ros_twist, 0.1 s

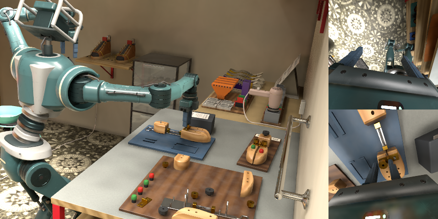R 524 -379 93, 0 0 -100, 95 32 0, 30. L 301 288 316, 0 0 -100, 0 -100 0, 110. Base. Camera -756 -1481 728, 68 66 -32, 72 -69 7

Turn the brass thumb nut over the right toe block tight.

right_twist: {linear: {x: 0.000, y: 0.000, z: 0.000}, angular: {x: 0.00, y: 0.00, z: 2.01}}
right_gripper: {position: 0.030}
left_twist: {linear: {x: 0.000, y: 0.000, z: 0.000}, angular: {x: 0.00, y: 0.00, z: 0.00}}
left_gripper: {position: 0.110}
cmd_vel: {linear: {x: 0.000, y: 0.000}, angular: {z: 0.00}}
